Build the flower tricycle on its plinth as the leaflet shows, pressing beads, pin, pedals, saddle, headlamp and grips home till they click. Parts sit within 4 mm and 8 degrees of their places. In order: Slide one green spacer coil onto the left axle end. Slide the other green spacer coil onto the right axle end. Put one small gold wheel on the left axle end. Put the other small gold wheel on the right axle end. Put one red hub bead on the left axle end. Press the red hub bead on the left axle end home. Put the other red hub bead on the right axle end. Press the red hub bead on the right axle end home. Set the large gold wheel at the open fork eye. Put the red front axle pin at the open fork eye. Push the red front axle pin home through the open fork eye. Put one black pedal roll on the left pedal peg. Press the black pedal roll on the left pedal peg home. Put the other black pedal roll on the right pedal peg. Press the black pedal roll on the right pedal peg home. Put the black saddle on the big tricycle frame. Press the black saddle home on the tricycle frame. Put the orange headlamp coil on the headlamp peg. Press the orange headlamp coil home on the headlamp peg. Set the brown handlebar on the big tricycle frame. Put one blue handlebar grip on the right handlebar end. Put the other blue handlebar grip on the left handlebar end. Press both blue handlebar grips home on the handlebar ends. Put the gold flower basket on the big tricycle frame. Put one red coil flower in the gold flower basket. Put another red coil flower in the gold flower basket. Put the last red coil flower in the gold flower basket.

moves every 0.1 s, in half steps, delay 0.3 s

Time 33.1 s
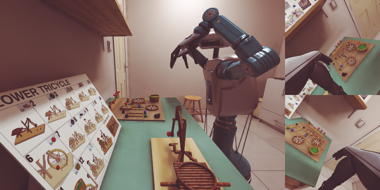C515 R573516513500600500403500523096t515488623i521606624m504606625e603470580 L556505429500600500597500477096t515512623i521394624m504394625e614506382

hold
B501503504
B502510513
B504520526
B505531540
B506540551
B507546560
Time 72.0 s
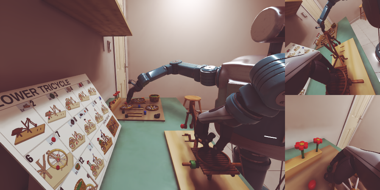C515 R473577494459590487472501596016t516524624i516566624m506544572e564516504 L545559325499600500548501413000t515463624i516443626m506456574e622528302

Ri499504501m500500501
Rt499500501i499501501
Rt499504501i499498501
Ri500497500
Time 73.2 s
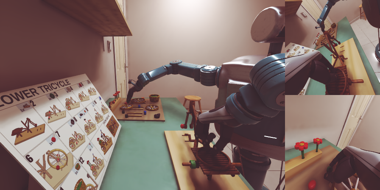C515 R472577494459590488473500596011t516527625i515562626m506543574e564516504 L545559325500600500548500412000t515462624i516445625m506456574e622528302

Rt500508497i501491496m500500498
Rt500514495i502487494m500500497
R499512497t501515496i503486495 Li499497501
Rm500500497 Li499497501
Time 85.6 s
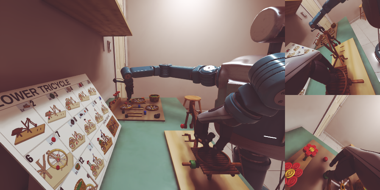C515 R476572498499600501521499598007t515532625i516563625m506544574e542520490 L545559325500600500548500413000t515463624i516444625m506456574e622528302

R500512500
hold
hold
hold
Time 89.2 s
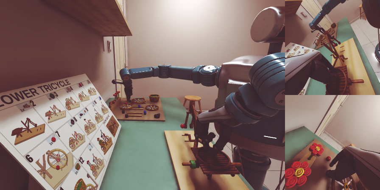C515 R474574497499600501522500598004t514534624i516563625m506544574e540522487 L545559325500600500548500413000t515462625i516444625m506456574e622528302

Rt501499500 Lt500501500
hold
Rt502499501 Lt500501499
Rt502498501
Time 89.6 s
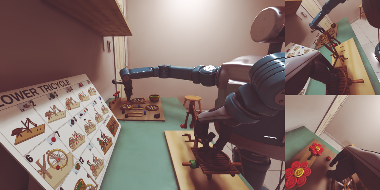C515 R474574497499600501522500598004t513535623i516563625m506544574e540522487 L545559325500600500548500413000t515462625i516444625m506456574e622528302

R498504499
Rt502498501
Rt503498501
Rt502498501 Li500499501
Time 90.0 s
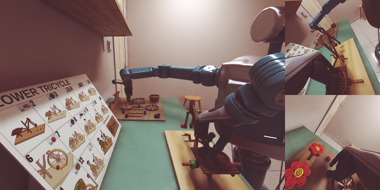C515 R474574497499600501522500598004t514534624i516563625m506544574e540522488 L545559325500600500548500412000t515463624i516444625m506456574e622528302

R497506501
R497506501
R496506500 Lt500499500
R496506500t499502499
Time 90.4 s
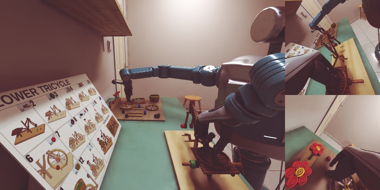C515 R474574497499600501521500598007t517531625i516563625m506544574e540522487 L545559325500600500548500413000t515463624i516444625m506456574e622528302

R496506498
R496504498t498502499
R496504498
Rt499500500 Li499498500
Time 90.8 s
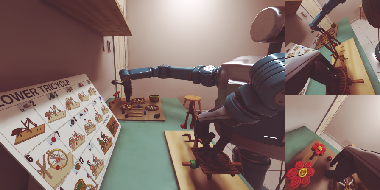C515 R473575497499600501522499598007t516531625i516563625m506544574e539522487 L545559325500600500548500413000t515463624i516444625m506456574e622528302

hold
hold
Li499498501
hold
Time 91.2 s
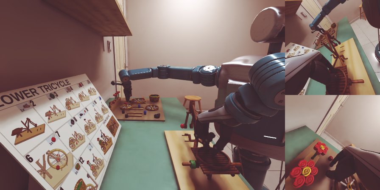C515 R472576497499600501521499598006t515533624i516563625m506544574e539522486 L545559325500600500548500413000t515462624i516444625m506456574e622528302

hold
hold
hold
hold
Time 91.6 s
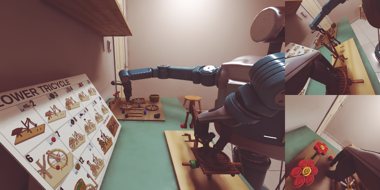C515 R472576497499600501521499598006t515532624i516563625m506544574e539522486 L545559325500600500548500413000t515462624i516444626m506456574e622528302

hold
hold
hold
hold
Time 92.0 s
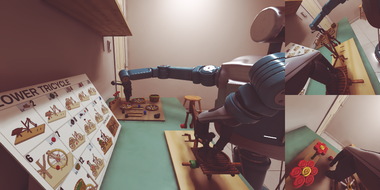C515 R472576497499600501521499598006t515532624i516563625m506544574e539522486 L545559325500600500548500413000t515462624i516444626m506456574e622528302

hold
hold
Li500498500
hold
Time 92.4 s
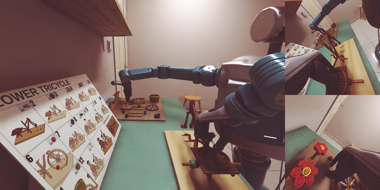C515 R472576497499600501521499598006t515532624i516563625m506544574e539522486 L545559325500600500548500413000t515462624i516444626m506456574e622528302

hold
hold
Li499498500
hold
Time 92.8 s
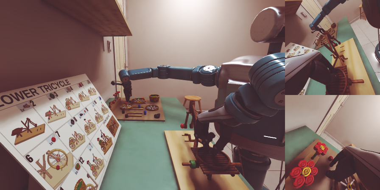C515 R472576497499600501521499598006t515532624i516563625m506544574e539522486 L545559325500600500548500413000t515462624i516443625m506456574e622528302

hold
hold
R500494500t500496500i499504500
R500488500t500493500i499507500 Li500499500
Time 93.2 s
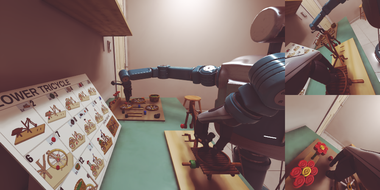C515 R472576497499600501521499598006t515532624i516563625m506544574e539522486 L545559325500600500548500413000t515462624i516443625m506456574e622528302

R500478500501500503500
R503470499501498507500
R513466495500498513500
R523466493502496519500 Li499500501
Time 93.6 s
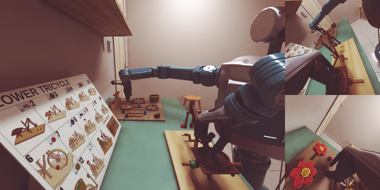C515 R472575497499600501521499598010t515529624i515566625m506544574e539522486 L545559325500600500548500413000t515462624i516443625m506456574e622528302

R533470491505496527500e556478545
R538478489506496531500
R536492488505496528500
R528504491503496521500
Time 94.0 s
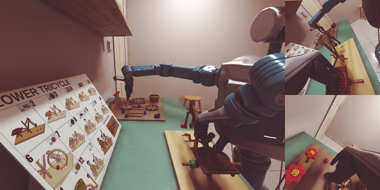C515 R474568496490599502520500598016t515526624i515570625m506544574e544519491 L545559325500600500548500413000t515462624i516443625m506456574e622528302

R518512495501498512500
R508514497
hold
R500504500500500500500
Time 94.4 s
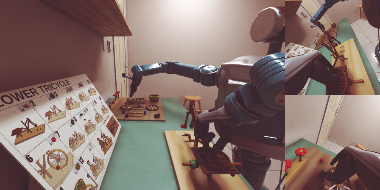C515 R481566494470595506517499599016t515526624i515570625m506544574e555515499 L545559325500600500548500413000t515462624i516444626m506456574e622528302

hold
R500500500
hold
hold
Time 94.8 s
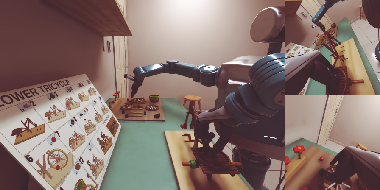C515 R482567494468595506516500599016t515526624i515570625m506544574e557515500 L545559325500600500548500413000t515462624i516444626m506456574e622528302

hold
hold
hold
hold
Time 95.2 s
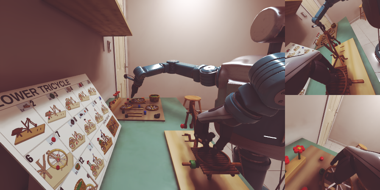C515 R482567494468595506517500599016t515526624i515570625m506544574e557514500 L545559325500600500548500413000t515462624i516444626m506456574e622528302

hold
hold
hold
hold
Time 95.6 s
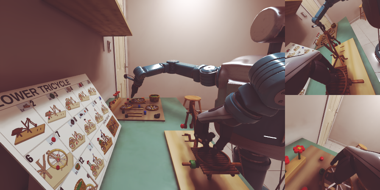C515 R482567494468595506517500599016t515526624i515570625m506544574e557514500 L545559325500600500548500413000t515462624i516444626m506456574e622528302

hold
R496506500 L498504499
R488512501500498500500 L498506499i500499499
R481522502 L500510500
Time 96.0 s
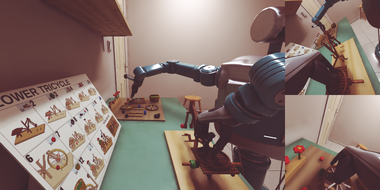C515 R482567494468595506516500599016t515526624i515570625m506544574e557515500 L545559325500600500548500413000t515462624i516444626m506456574e622528302

R476530504
R479532502499500502500 L501510498
R487530500 Lt500501501
R494522499 Li500500501
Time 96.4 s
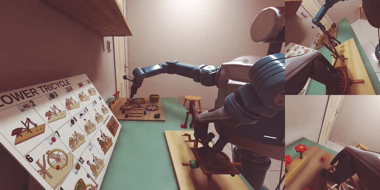C515 R480570494468595505516500599016t515526624i515570625m506544574e555515499 L545559325500600500548500412000t515462624i516444625m506456574e622528302

R498514499
Lt500502501
hold
Lt500502501
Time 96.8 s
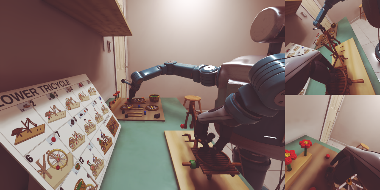C515 R477576494467594505516500599016t515526624i515570625m506544574e552516497 L545559325500600500548500412000t515461624i516443625m506456574e622528302

Lt500503500
hold
hold
Li499499501
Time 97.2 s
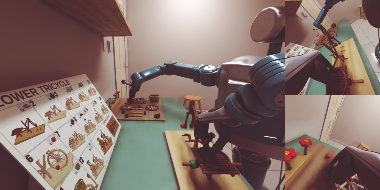C515 R477577494467594505516500599016t515526624i515570625m506544574e552516497 L545559325500600500548500413000t515461625i516444625m506456574e622528302

hold
Lt500502501
Lt500500501
Lt500499500i499497500
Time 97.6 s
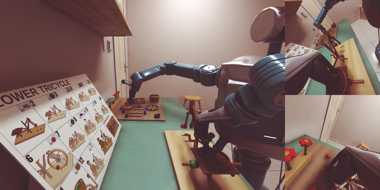C515 R477577494467594505516500599016t515526624i515570625m506544574e552516497 L545559325500600500548501412000t515463624i516445626m506456574e622528302

hold
hold
Lt500499500
L498510499
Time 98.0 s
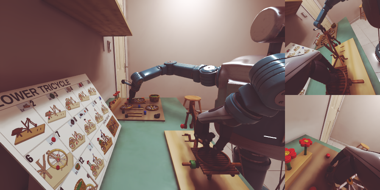C515 R477576494467594505516500599016t515526624i515570625m506544574e552516497 L545559325500600500548501412000t515463625i516444626m506456574e622528302

hold
hold
hold
hold
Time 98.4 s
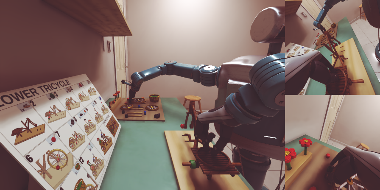C515 R477576494467594505516500599016t515526624i515570625m506544574e552516497 L545559325500600500548500413000t515463625i516444625m506456574e622528302

hold
hold
hold
Lt500499499
